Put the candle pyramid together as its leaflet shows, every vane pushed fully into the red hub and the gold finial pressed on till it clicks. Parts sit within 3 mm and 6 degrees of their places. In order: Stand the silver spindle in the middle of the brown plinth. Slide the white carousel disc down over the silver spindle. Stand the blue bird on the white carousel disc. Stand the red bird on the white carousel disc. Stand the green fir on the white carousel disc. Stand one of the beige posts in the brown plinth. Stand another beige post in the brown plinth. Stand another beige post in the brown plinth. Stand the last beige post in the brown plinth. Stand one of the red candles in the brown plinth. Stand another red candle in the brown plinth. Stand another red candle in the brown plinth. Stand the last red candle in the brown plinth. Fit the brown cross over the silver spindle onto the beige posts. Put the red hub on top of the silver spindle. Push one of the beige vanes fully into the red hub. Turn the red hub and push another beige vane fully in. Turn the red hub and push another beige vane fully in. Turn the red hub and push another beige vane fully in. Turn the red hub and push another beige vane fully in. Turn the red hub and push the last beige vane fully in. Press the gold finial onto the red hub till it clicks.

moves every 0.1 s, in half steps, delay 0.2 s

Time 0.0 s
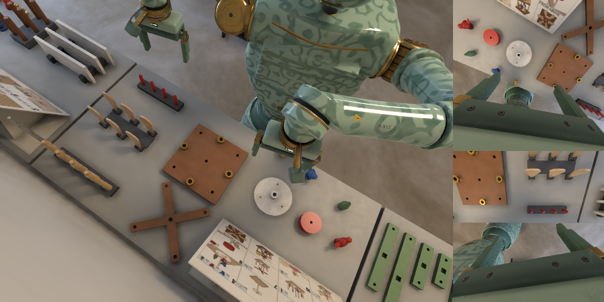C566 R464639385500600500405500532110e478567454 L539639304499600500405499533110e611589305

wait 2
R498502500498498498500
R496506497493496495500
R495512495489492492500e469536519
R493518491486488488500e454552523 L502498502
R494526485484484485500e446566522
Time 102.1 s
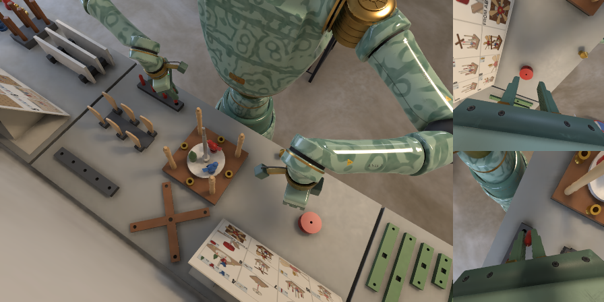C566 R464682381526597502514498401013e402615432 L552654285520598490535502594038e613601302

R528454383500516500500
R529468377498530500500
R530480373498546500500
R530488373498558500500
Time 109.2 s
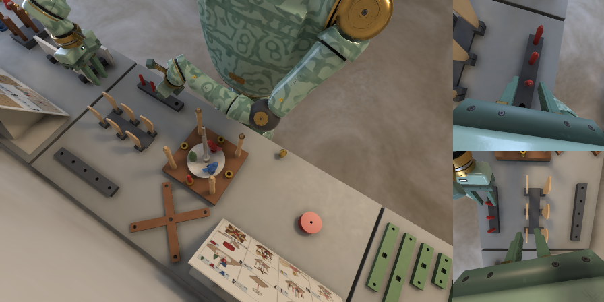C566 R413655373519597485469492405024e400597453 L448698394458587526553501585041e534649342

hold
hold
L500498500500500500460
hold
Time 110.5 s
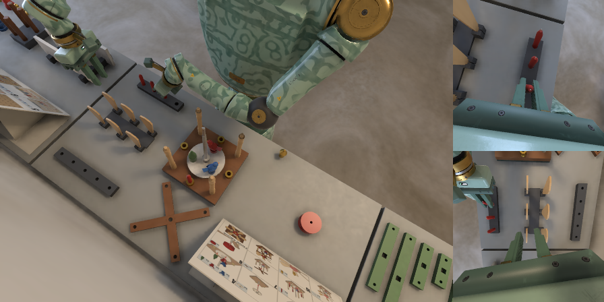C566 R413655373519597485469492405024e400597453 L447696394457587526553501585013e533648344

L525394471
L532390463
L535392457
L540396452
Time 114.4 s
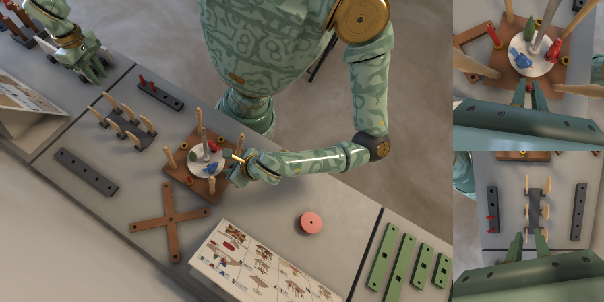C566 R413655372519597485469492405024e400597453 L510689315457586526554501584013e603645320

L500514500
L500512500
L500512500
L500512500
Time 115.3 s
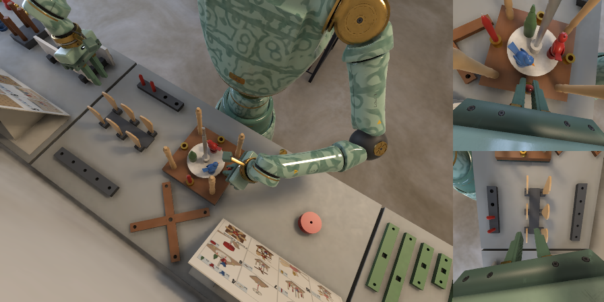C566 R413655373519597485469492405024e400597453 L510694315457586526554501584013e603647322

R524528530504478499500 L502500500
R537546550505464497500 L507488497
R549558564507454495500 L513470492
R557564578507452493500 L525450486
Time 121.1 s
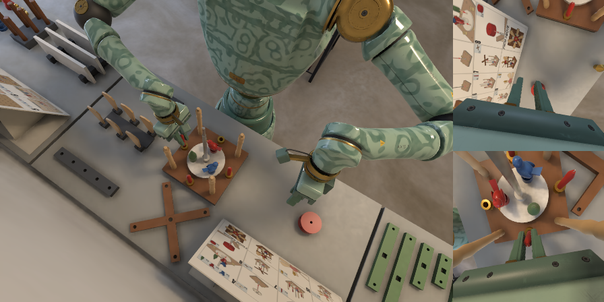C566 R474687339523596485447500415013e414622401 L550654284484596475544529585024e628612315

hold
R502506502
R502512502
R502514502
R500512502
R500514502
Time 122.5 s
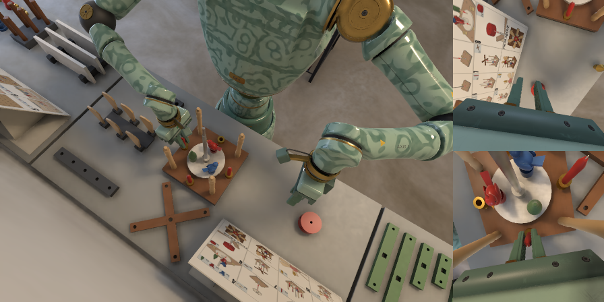C566 R474693339522596485447499416013e416626402 L550654284484596475544529585024e628612315

hold
hold
R500500500
R500496500
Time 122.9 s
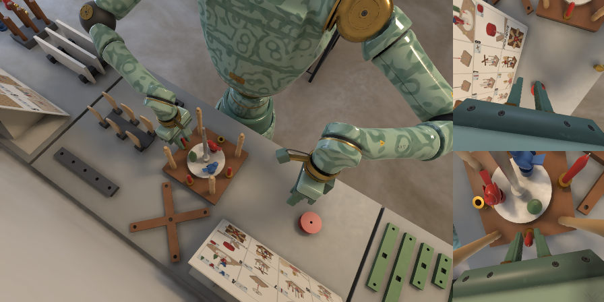C566 R474694339522596485446499416024e416626402 L550654284484596475544529585024e628612315

R497480504
R493462505
R487438508
R477422517502494498500
R463438543502474498500
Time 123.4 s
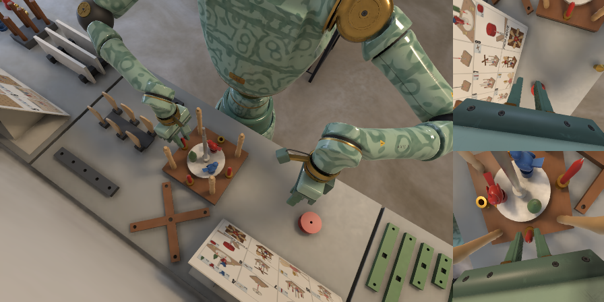C566 R473690340522596485446499416024e414624402 L550654284484596475544529585024e628612315

R451464567500450500500
R445484582500438500500
R442494588502434500516
R442502588502432500500
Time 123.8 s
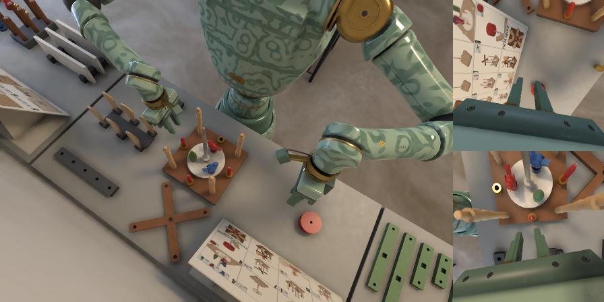C566 R466678348524596489463499407024e407615410 L550654284484596475544529585024e628612315

R442504588500432500500
R441504590500432500500
R439502590502432500500
R440502588502432500500
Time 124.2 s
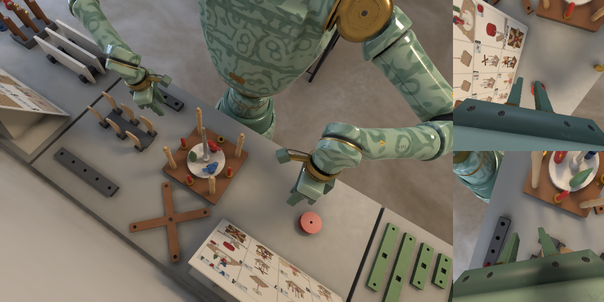C566 R453677367526597501511498401040e402612427 L550654284484596475544529585024e628612315

R440502588502432500500
R438506587502432500500
R438510585502434500500
R445514576502440500500
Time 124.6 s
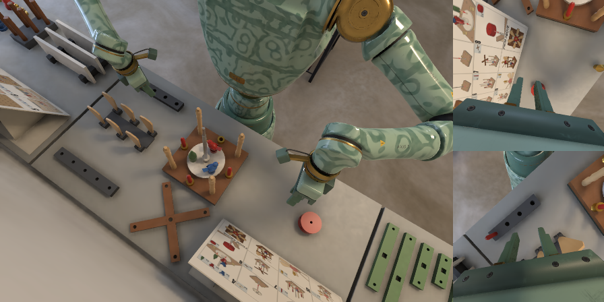C566 R442678383523597512552498415040e400608443 L550654284484596475544529585024e628612315

R455520566502448500500
R468530552500462502500
R480538539500474502500
R490528525502486500500
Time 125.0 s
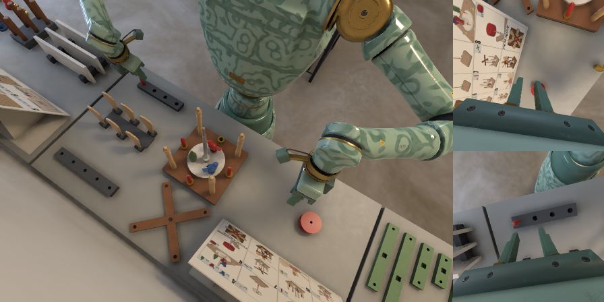C566 R429681401514597522587499451040e402605455 L550654284484596475544529585024e628612315

R496512510
hold
R502500500
hold
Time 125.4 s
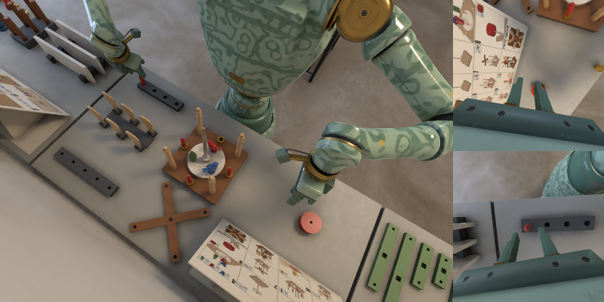C566 R426687407511597524593499462040e403606458 L550654284484596475544529585024e628612315

hold
R500500500
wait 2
R499518506
R500536510498498502500
R502548514
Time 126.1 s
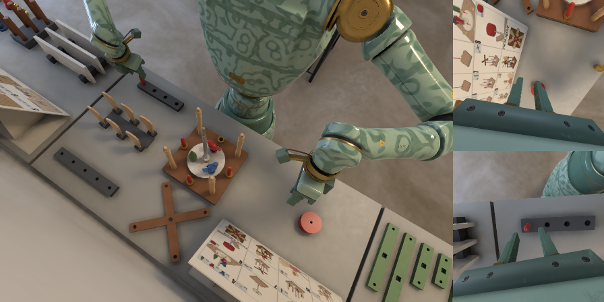C566 R426687407511597524592499462040e403606458 L550654284484596475544529585024e628612315

R504548515
R504538511500500500500
R503526507
R501514504
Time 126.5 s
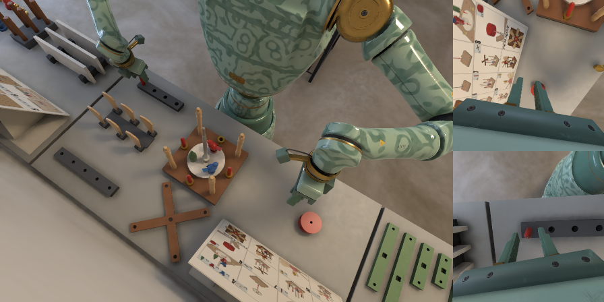C566 R427696409510597523593499463040e403609458 L550654284484596475544529585024e628612315

hold
hold
R500498500500500500460
hold
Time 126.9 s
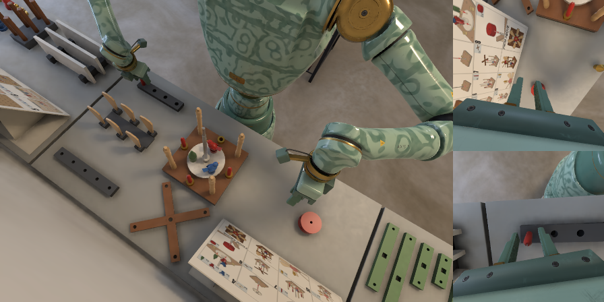C566 R427700410510597523593499463040e404610457 L550654284484596475544529585024e628612315

hold
hold
hold
hold
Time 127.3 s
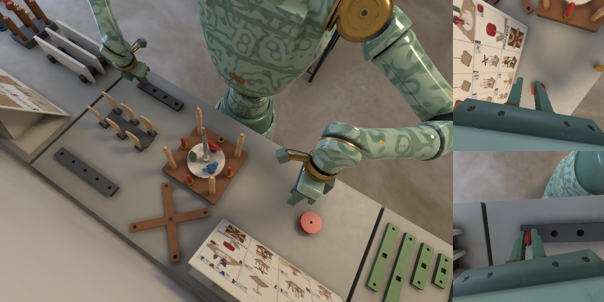C566 R427700410510597523593499463013e404610457 L550654284484596475544529585024e628612315

R500480500
R502460500
R514446498
R533440495
R563436488
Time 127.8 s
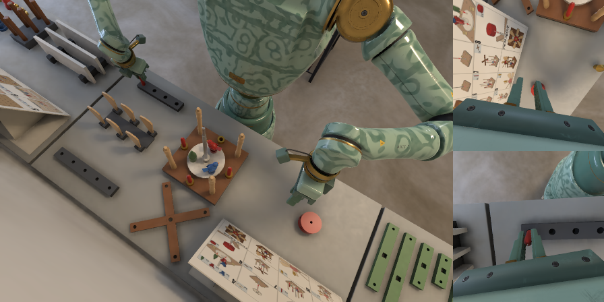C566 R427696410510597523593499463013e403608459 L550654284484596475544529585024e628612315

R590440480
R604448470502502498500e487516431
R607458460
R607468450500504498500
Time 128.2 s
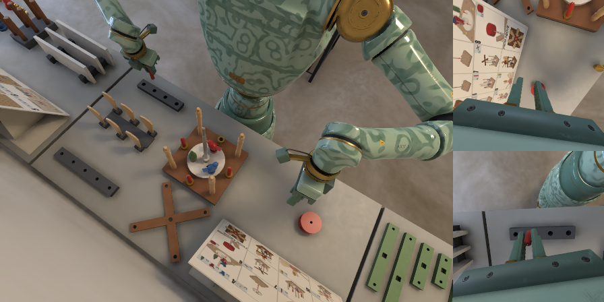C566 R442681407510597523593500463013e403607456 L550654284484596475544529585024e628612315

R608476444500508498500
R607484438500520498500
R606488434500530500500
R604492431498542500500
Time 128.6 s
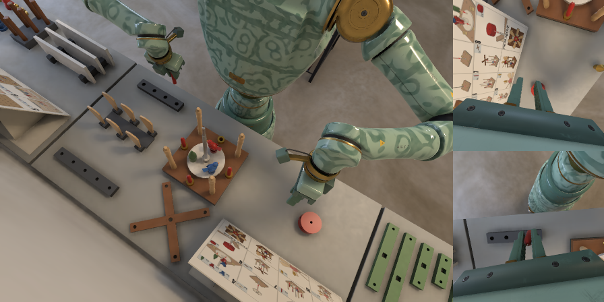C566 R465675396511597523591500458013e402613432 L550654284484596475544529585024e628612315

R603494427498550498500
R599496422498554498500
R596498418498554498500
R589504411498554498500
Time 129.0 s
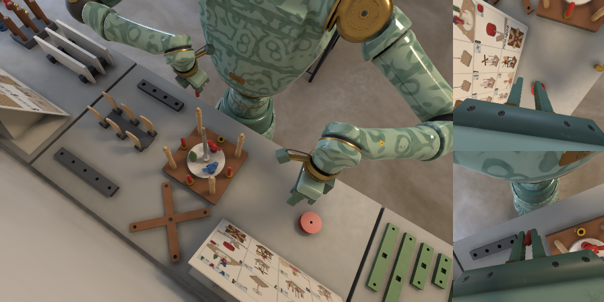C566 R486673381518597519573500432013e410618405 L550654284484596475544529585024e628612315

R580510405498556498500
R556526399498558500500
R530542399498556500500e544536479
R510552423496542497500e529544498
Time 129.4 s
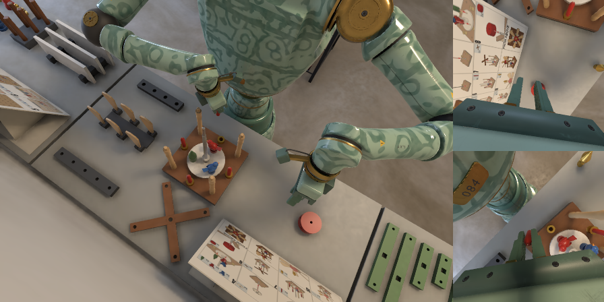C566 R504675362524597511540500408013e424620387 L550654284484596475544529585024e628612315

R501554456496526499500
R497538481498512500500
R497518493
R498506498
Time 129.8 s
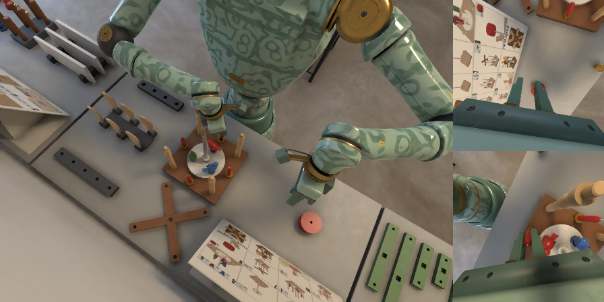C566 R507685348526596503515500401013e431627384 L550654284484596475544529585024e628612315

hold
R500502502
hold
hold
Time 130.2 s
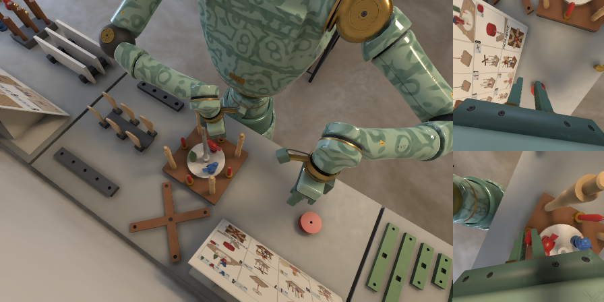C566 R507686347526596503514499401013e431628385 L550654284484596475544529585024e628612315

hold
R498504502
R497510504
R497514504
R498512502
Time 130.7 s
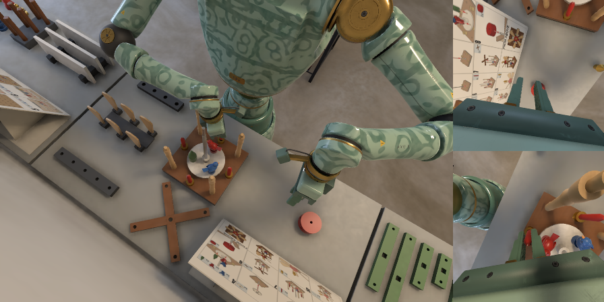C566 R506687347526596503514499401013e431629385 L550654284484596475544529585024e628612315

R500512502
R500512502
R500514502
R500514502
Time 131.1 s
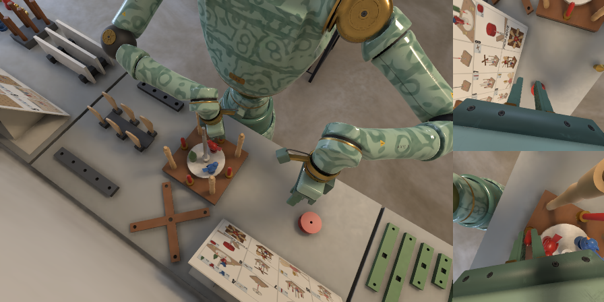C566 R506690348527596503514499401013e431630386 L550654284484596475544529585024e628612315

R500514502
R500512502
R500508502
hold
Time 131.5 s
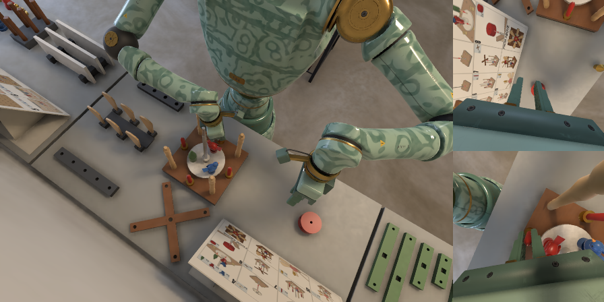C566 R506693348527596503514499401013e432632387 L550654284484596475544529585024e628612315

hold
R500504502500502500511 L476502498504492501500
R498500502 L448502498510482504500
R494484499500500500500 L415502497513470506500
R490460496 L391502495517462509500
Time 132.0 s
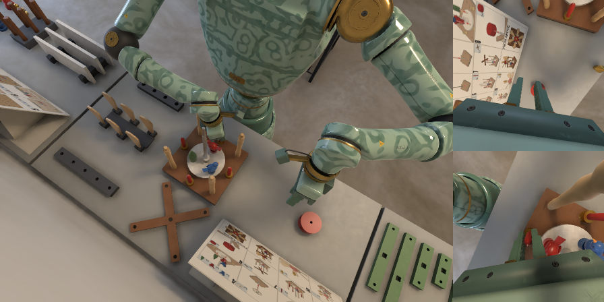C566 R506694348527596503514499401024e432633387 L548654284484596476542528586024e626613314

R484436498 L379502495519458509500
R480416499500502502500 L375504495521458509530
R480398499499508506500 L373512494521458509500
R480386499498514510500 L377522497519458511500e384522492
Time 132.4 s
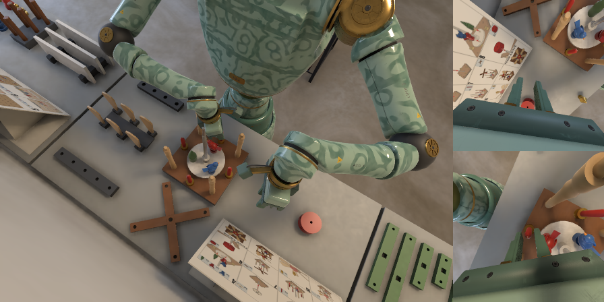C566 R504686347526596502514499401024e429628386 L527655283484597484516518597024e604621304

R467384505498518514500 L383538496515464510500e392530507
R447392514498520516500 L391554495511472508500e398534516
R424410522496522515500 L406576495507482505500
R405430528496522515500 L424594496
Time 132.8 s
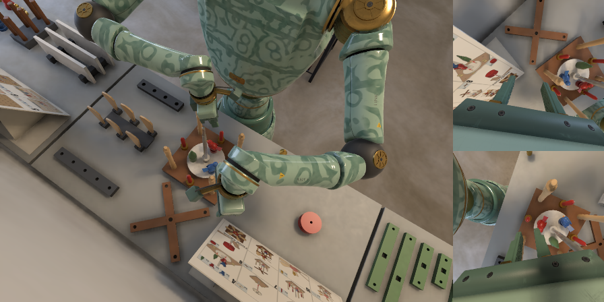C566 R500666347521598499506498400024e423609383 L503659282482598493489505599054e579625302

R390454531498522516500 L446608498
R383474536498520516500e444470586 L466614499
R379486538498520516500 L480602497
R377494537498522516500 L488580496
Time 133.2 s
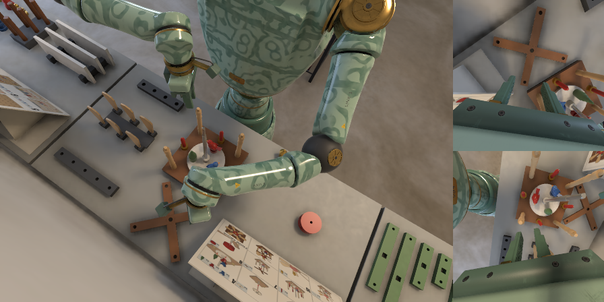C566 R479648353508599492489493401024e412593393 L483679281480598496478499598054e561632308

R377500537498522516500 L494546497
R379504538498520516500 L500520500
R391506536498518516500
R406508530498516514500
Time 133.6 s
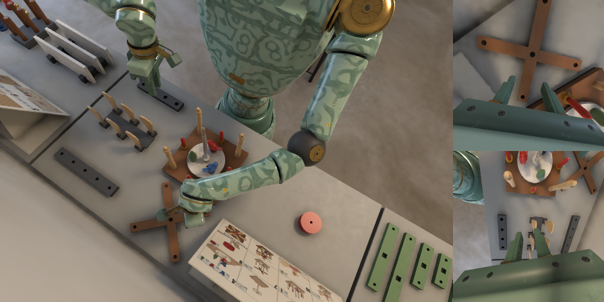C566 R453647361496599489475488404024e402590415 L480696280480598496478500598054e556637313

R417510525498514512500
R417514525498514512500
R409518528496516512500 L500500500
R402522531496516514500
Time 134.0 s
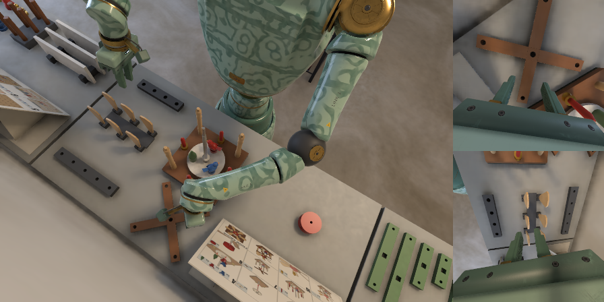C566 R434648366487598488466484407024e399592433 L480697280480598495478500598054e557638313

R419520526498514512500
R445514518499510508500
R474506508
R493500503500502502500
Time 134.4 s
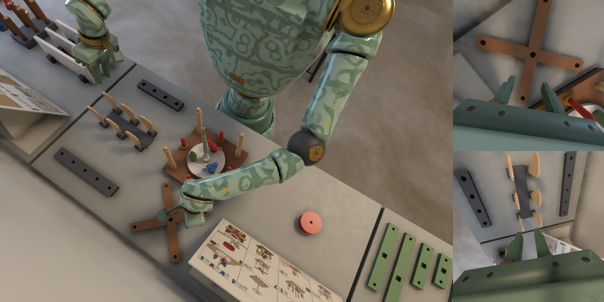C566 R415652372477597488457479412024e399594446 L480697280480598495478500598054e556638313

hold
R500498500500500502500
hold
L500502500
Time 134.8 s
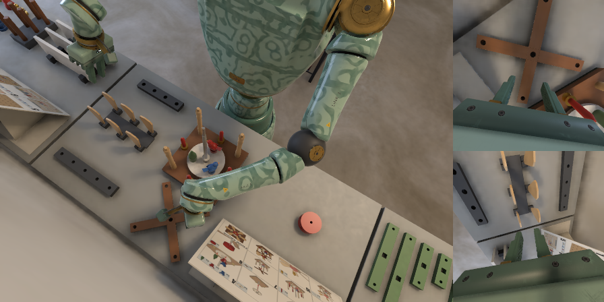C566 R410653374475596488454477414024e399595448 L480697280480598495478500598054e557638313

L498514500
L494530497
L490538496500500502500
L490540498
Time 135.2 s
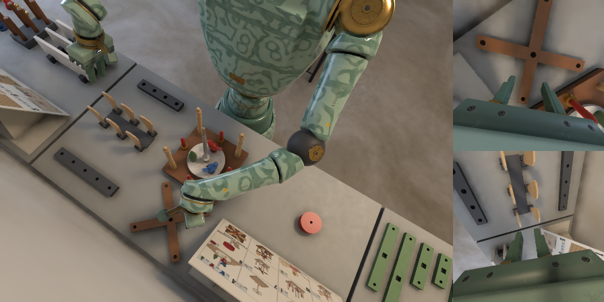C566 R410653374474596488455477414024e399595448 L480698280480598495478500598054e556638314

L494534499
L496522499
L498510500
hold
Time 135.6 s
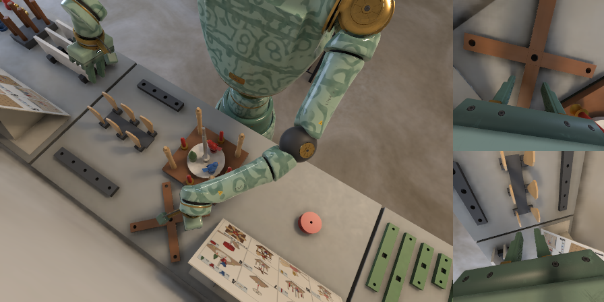C566 R410653374474596488455477414024e399595448 L478707279479598495478500598054e551639316

hold
L500502500500500500460
L500502502500500500460
L500502502500500500463
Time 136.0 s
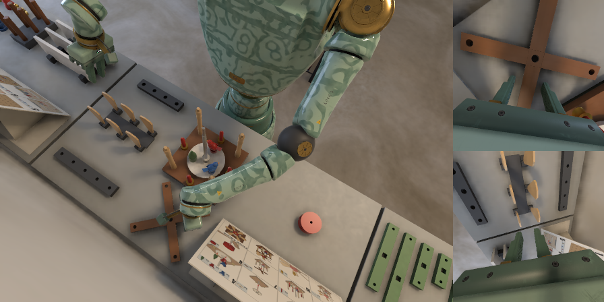C566 R410653374474596488455477414024e399595448 L477708279479598495478500598054e551639317

hold
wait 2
L502480500
L500452502
L500418502
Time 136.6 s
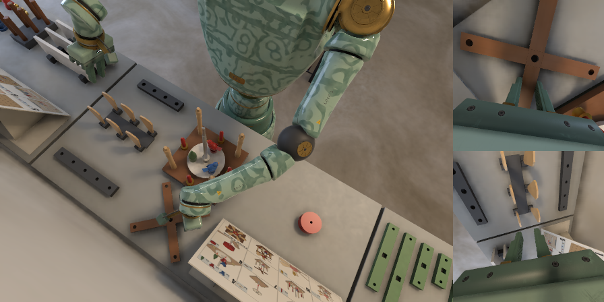C566 R410653374474596488455477414024e399595448 L477708279479598495478500598027e551639317

L499394504
L499380504
L501378506
L505376509
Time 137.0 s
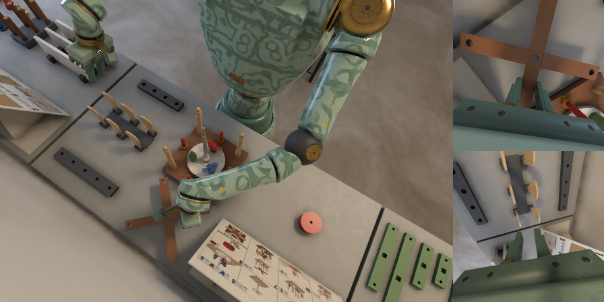C566 R410653374474596488455477414024e399595448 L477693280479598494478501598027e555637313

L508376513
L513380520
L519384533
L527392549
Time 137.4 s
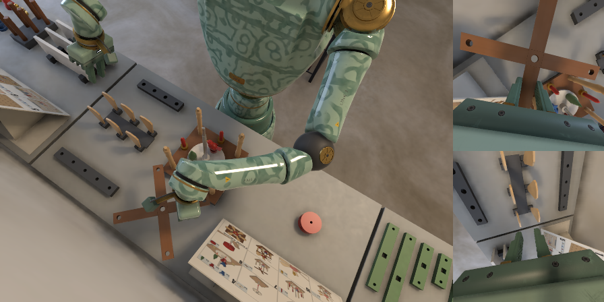C566 R410653374474596488455477414024e399595448 L478667282479598494478501598027e557628307

L536404564
L544422582
L552440593
L557460602
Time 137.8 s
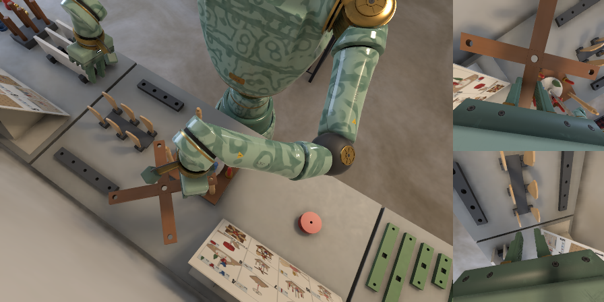C566 R410653374474596488455477414024e399595448 L483644292478597494478501598027e562617300

L558474606
L558484606e524466492
L557492602e515474494
L544512580e508494499
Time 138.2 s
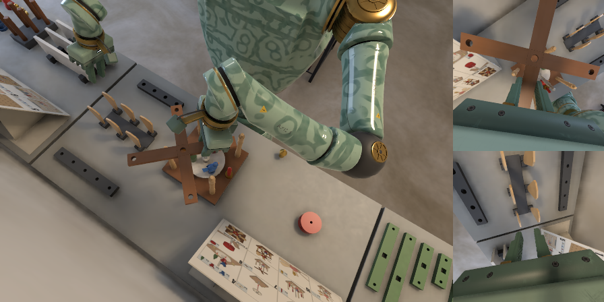C566 R410653374474596488455477414024e399595448 L493635310478597494478501598027e571607296

L528528551e504514503
L514524525
L505514509
hold
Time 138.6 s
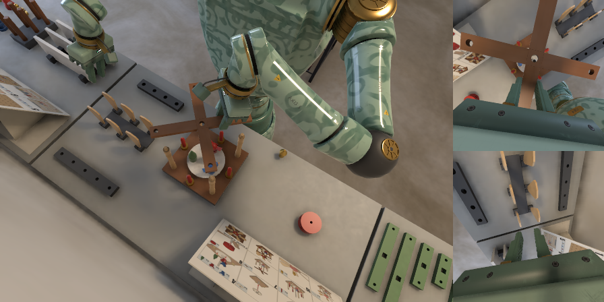C566 R410653374474596488455477414024e399595448 L504637329479598494478501598027e573606296

hold
hold
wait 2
L500508500
L498520498
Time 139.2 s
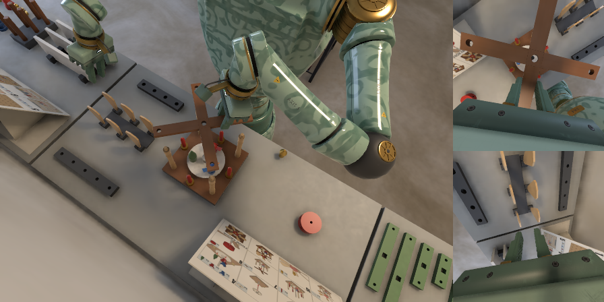C566 R410653374474596488455477414024e399595448 L504639330479598495478500598027e574607296

L499524496
L500526498
L500532500
L500538502
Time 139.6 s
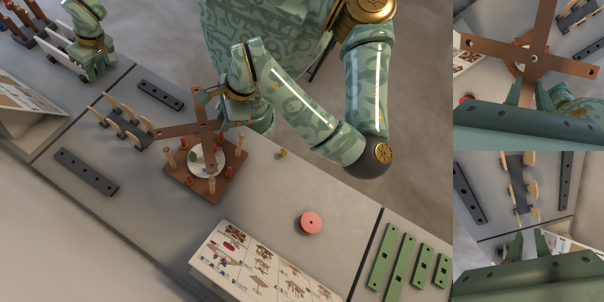C566 R410653374474596488455477414024e399595448 L504642330479598495478500598027e574611297

L502534500
L502524500e504528511
L502516502
L500514502
